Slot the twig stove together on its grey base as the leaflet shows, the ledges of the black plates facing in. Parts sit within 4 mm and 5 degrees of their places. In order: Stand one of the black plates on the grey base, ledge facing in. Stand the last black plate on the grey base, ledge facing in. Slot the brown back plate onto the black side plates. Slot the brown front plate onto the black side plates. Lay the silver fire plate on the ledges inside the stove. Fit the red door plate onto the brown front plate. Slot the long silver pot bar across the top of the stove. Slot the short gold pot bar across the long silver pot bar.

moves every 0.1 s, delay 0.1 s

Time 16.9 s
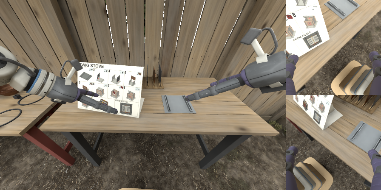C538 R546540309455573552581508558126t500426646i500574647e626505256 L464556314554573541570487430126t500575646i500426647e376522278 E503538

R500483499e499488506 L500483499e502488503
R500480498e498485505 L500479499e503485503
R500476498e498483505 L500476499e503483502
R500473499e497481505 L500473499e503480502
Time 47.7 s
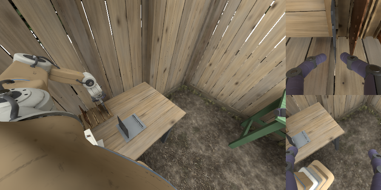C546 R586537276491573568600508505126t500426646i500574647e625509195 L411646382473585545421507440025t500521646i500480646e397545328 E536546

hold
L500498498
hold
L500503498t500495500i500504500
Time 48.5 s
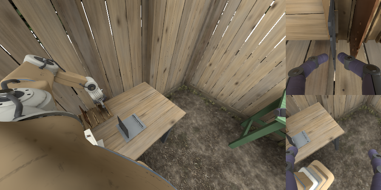C546 R586537276491573568600508505126t500426646i500574647e625509195 L411653382473584546421508440015t500515646i500484646e401548330 E536546

L500518498t500495500i500504500
L500511498t500495500i500504500
L500505498t500495500i500504500
L500501498t500495500i500504500
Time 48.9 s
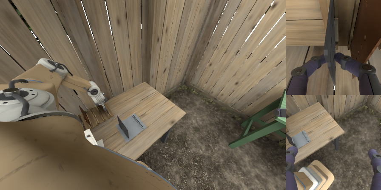C546 R585538276491573568600508505126t500426646i500574647e625509195 L411661382473584546421508440004t500509646i500488646e405552332 E536546

Li500504500e498503498
Lt500496498i500506498
Lt500487492i500521489
Lt500478486i500532479
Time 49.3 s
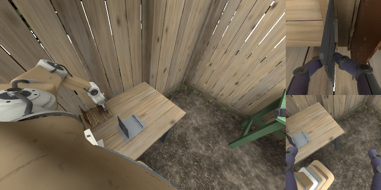C546 R585537276491573568600508505126t500426646i500574647e625509195 L411661382473584546421508440000t500505646i500491646e405553332 E536546

Lt500476485i500535476
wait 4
L501496499
hold
L500497499
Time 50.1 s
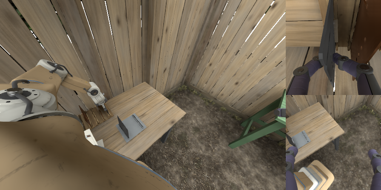C546 R586537276491573568600508505126t500426646i500574647e625509195 L411661382473585546421508440000t500504645i500491646e405553331 E536546

hold
L500495498
L500487498
L502477498
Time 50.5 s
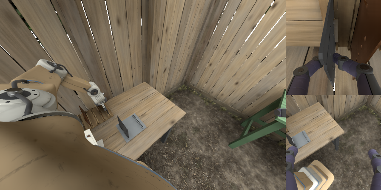C546 R586537276491573567600508505126t500426646i500574647e625509195 L411661381473585546420508440000t500504645i500491646e405553331 E536546

L511468495
L523464492500501500500
L538474489
L549487487
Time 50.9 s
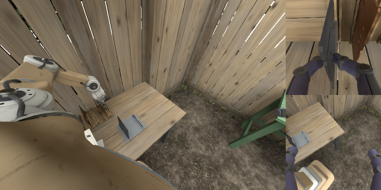C546 R586537276491573568600508505126t500426646i500574647e625509195 L418649380474585546420508440000t500504645i500491646e401548330 E536546

L555496485500500501500e543509524
L554501484e550511523
L554502482500501501500
L553502479
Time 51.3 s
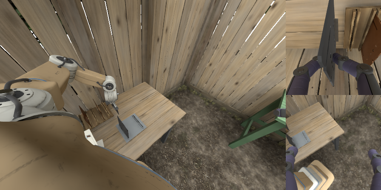C546 R586538276491573567600508505126t500426646i500574647e625509195 L437648374473585546420507441000t500504645i500491646e416551338 E536546

L550500475499500501500e559512510
L550499472499499501500e565505508
L550499473e570499503
L548501475500499501500e570495497
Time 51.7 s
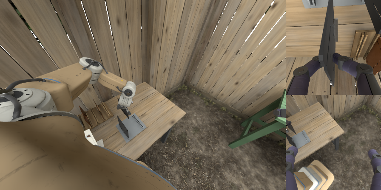C546 R585538275491573567600508505126t500426646i500574647e625508195 L462650363473585546419506441000t500504645i500491646e440556342 E536546

L547503478e565498490
L546506479499499500500e561500484
L538507483499499500500e545503484
L529507487e531508485
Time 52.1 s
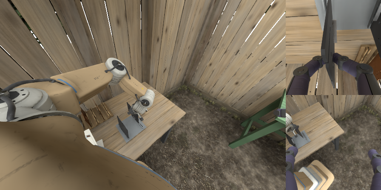C546 R585538275491573568600508505126t500426646i500574647e624508195 L481653355471585545420505440000t500504645i500491646e467555339 E536546

L518508491e518509489
L508508495
L502504499
hold
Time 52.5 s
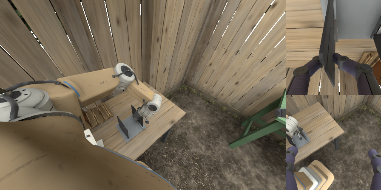C546 R585537275491573568600508505126t500426646i500574647e624508195 L488657352471585544420504440000t500504645i500491646e476558334 E536546

hold
hold
hold
hold
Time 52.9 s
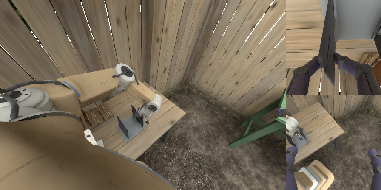C546 R585537275491573568600508505126t500426646i500574647e624508195 L488657352471585545420504440000t500504645i500491646e476559334 E536546

L498498500
L497499500
hold
hold
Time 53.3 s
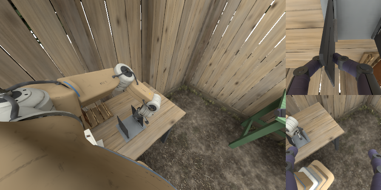C546 R585537275491573568600508505126t500426646i500574647e624508195 L488657352471585545420504440000t500504645i500491646e475559334 E536546

hold
L499499499
L499501499501500499500
L498502499
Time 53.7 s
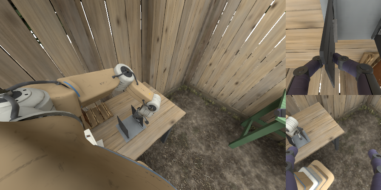C546 R585537275491573568600508505126t500426646i500574647e624508195 L488658353471585545420505440000t500504645i500491646e475559334 E536546

L498501499500500499500t500478487i500535476
L498499500500500499500
hold
hold
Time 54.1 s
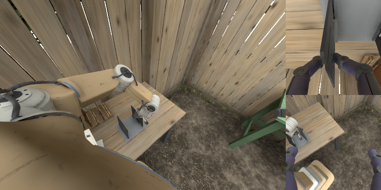C546 R585537275491573568600508505126t500426646i500574647e624508195 L488659353472585545420506440000t500504645i500491646e475560334 E536546

hold
hold
hold
L499498499
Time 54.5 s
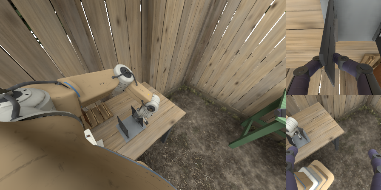C546 R585537275491573568600508505126t500426646i500574647e624508195 L488659353473585545420506440000t500504645i500491646e475560334 E536546

hold
hold
hold
L500498499499500500500
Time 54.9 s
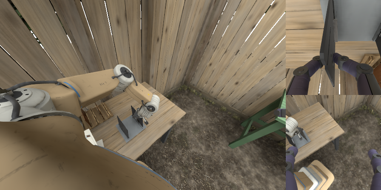C546 R585537275491573568600508505126t500426646i500574647e624508195 L487659353472585545420506440000t500504645i500491646e475560334 E536546

L500500499498500500500
L500501499
L499503499
L499504499
